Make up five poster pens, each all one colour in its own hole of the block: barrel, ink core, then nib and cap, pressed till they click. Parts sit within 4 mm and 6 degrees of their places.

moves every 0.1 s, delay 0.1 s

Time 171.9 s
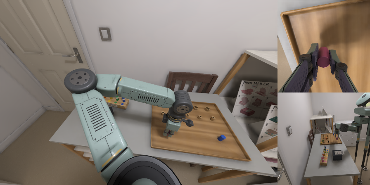C543 R535626307501600500529500596019e443554305

R455487529
R454488529
R455490529
R454490530
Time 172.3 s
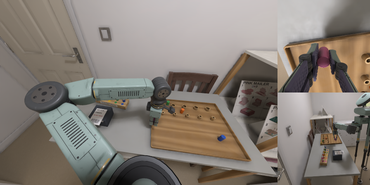C543 R517621319501600500529500596019e429557290

R454489530
R455489529
R455490529
R456490529
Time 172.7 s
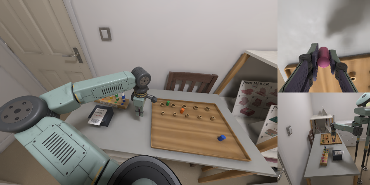C543 R497616332501600500529500596019e422559280

R456490529
R454489530
R455490529
R456490529
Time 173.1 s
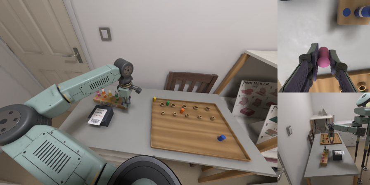C543 R478611345501600500529500596019e420561276

R456490529
R455489529
R455489529
R456490530
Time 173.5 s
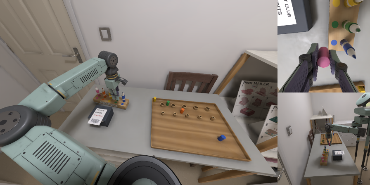C543 R459607357501600500529500596019e420560277

R456490530
R455490530
R455490530
R456491530
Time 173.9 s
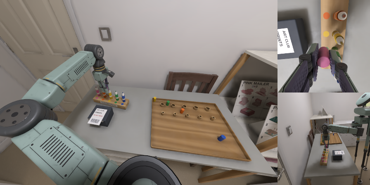C543 R439603370501600499529500596019e424560284

R455493531
R458497530
R468504523
R478510516
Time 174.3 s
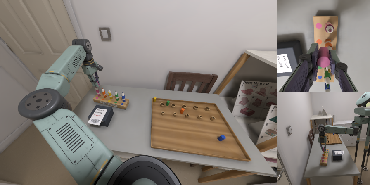C543 R421600382501600499529500596019e432560296

R490508508
hold
hold
hold
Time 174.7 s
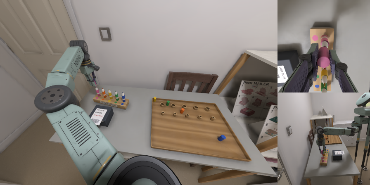C543 R417603385500600500529500596019e433561298

R500513502
R501524503
R501526502
R501520501
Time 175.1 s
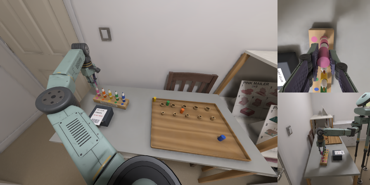C543 R417610385500600500529500596019e432565297

R500514500
R500511500
R500510500
R499512500
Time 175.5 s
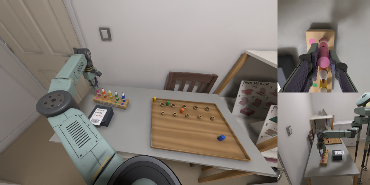C543 R417614386500600501529499596019e431566297

R499513501
hold
hold
hold
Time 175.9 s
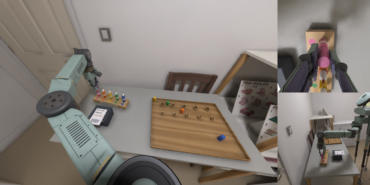C542 R417614386500600501529499596019e431567298

R500516500
R500518500
R499518500
hold
hold
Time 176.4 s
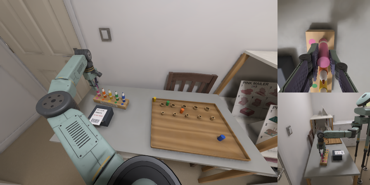C542 R417614386500600501529499596019e430567298

R500511501
R500504501
R500502501
R500501500500499500514
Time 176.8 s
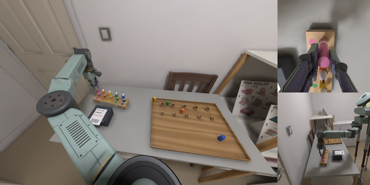C543 R417614386500600500529500596019e431566297

hold
R500500500500500500500
hold
hold
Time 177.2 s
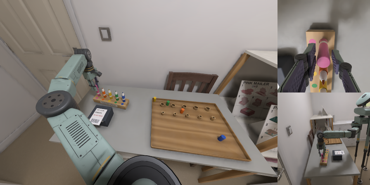C543 R417614385500600500529500596033e431566297

hold
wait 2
R500487500
R501473500
R507461499
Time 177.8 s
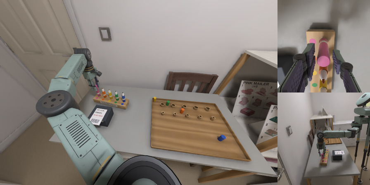C543 R417610385500600500529500596033e432563297

R515458497
R530468493
R545483490500501500500
R551497489
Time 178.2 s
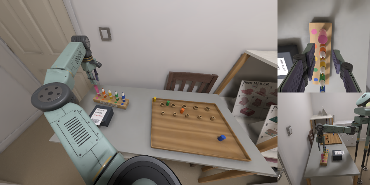C543 R427596383500600501529500596033e432556295

R552505489499502499500
R553509488
R553510488
R553511488500501499500
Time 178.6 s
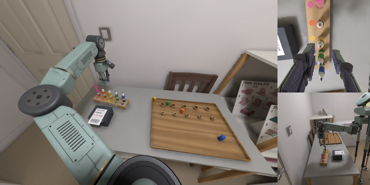C543 R449597378500600500531500595033e430557292

R552511489500502499500
R551511489
R553511488499502499500
R552511489
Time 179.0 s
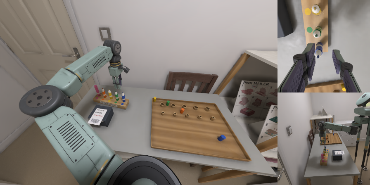C543 R471602373500600500533500594033e431557294

R552511489500501500500
R552510489500501500500
R551510489500502499500
R552510488
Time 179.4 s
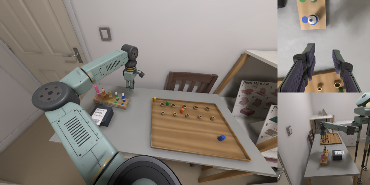C543 R493606368499600500535500594033e437558301

R551510488500501499500
R551510489500501500500
R551510489500502500500
R552510489
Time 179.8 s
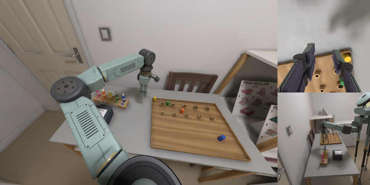C543 R515611363499600500537500593033e446558309

R551510489500501499500
R552510489500501499500
R552510489500502499500
R551510489
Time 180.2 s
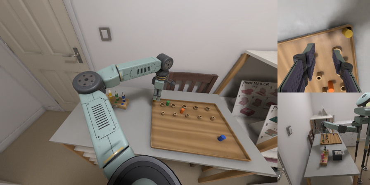C543 R537615358500600500539500592033e459558318

R552510488500501500500
R552511488500501500500
R551511489500502499500
R550513489
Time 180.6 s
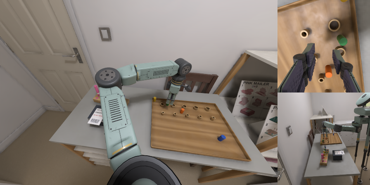C543 R559619353500600500540500591033e476559326

R547515489500501500500
R537517492500501500500
R524515495
R511509498
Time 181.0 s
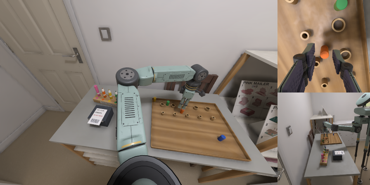C543 R577626349499600500542501591033e490563329

R503503500
R500500500
hold
hold
hold
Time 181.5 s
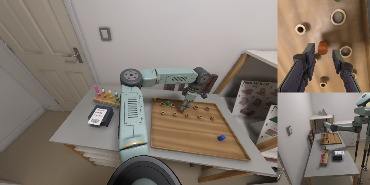C543 R579627348500600500542500591033e491563330

R500504499500504500500
R500509498500507500500
R500519498500505500500
R500525499500502500495
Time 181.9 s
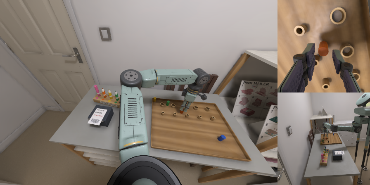C543 R579632348500600500548500588033e491565330

R500523500
R500517500
R500509500
hold
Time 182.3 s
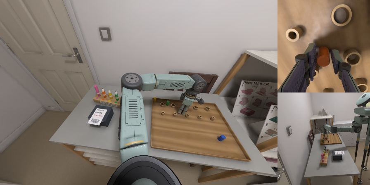C543 R579639348500600500548500588028e491569331

hold
R500499500500500500484
hold
R500500500
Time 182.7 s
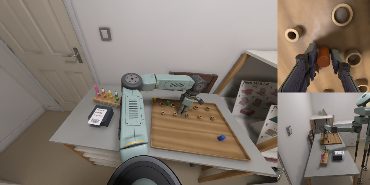C543 R579639348500600500548500588022e491569331

hold
hold
hold
hold
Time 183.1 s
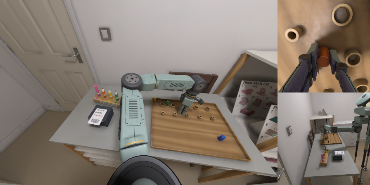C543 R579639348500600500548500588020e491569331

R500500500500500500490
hold
hold
hold
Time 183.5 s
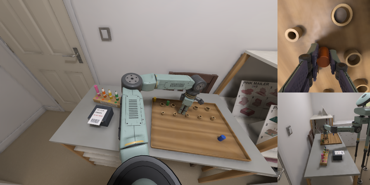C543 R579639348500600500548500588020e491569331

hold
R498487500
R493473501
R481464504500499500500e482487495
R468464507500498500500e471486492
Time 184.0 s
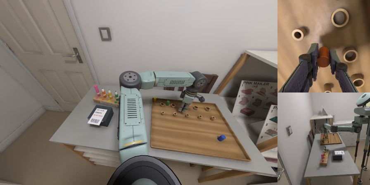C543 R575629348500600500548500588020e487565329

R456469510500498500500
R450476511500498500500
R448483511
R447487512499498501500
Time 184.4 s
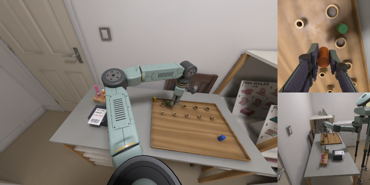C543 R555618353501600501545499589020e469560324

R448489511499497501500
R447488512
R446488512500498501500
R446489512500498501500
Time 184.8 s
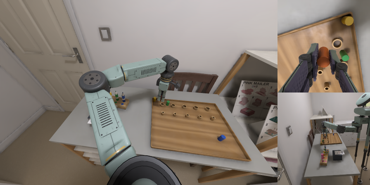C543 R532613358500600500542500591020e453558315

R448490511500498500500
R446489511500498500500
R447488511500497500500
R446489512
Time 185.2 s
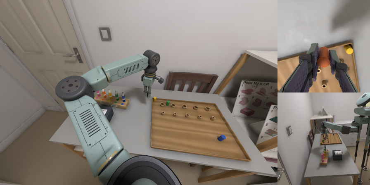C543 R510609363501600500539499592020e441558305

R446489512500498501500
R448489512500498501500
R448489512500498501500
R447489511500498501500
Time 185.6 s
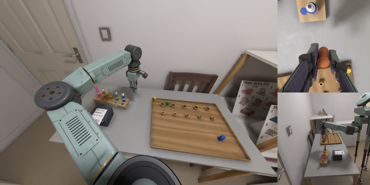C543 R487604368501600500537500593020e433558297

R447489511500497500500
R447489511500497500500
R446489512
R448489512500498501500
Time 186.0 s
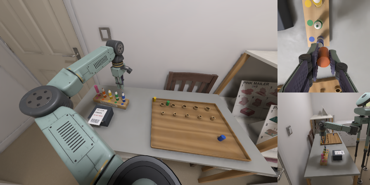C543 R464599373501600500533500594020e430557292

R447490512
R448492512501498501500
R447497512501497501500
R449503511
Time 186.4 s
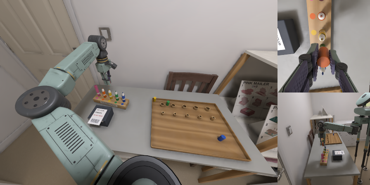C543 R442596379501600500530500595020e430557292

R462512508500499501500
R480517505
R492513503
hold
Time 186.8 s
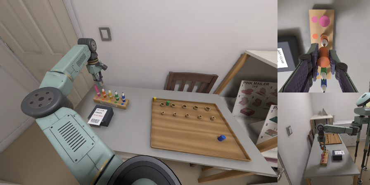C543 R430601381500600500529500596020e430560293

hold
hold
R501507501
R501514501
R501520501
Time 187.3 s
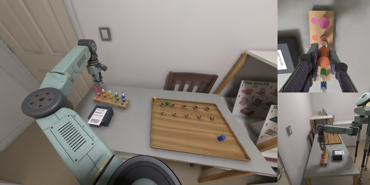C543 R431603381500600500529500596020e429561293

R500521500
R500521500
R500518500
R501515500
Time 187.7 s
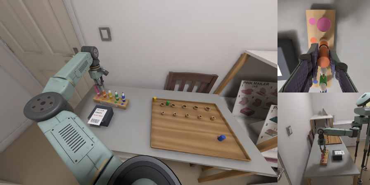C543 R431612381500600500529500596020e428565292

R500513500
R500513500
R500516500
R499517501
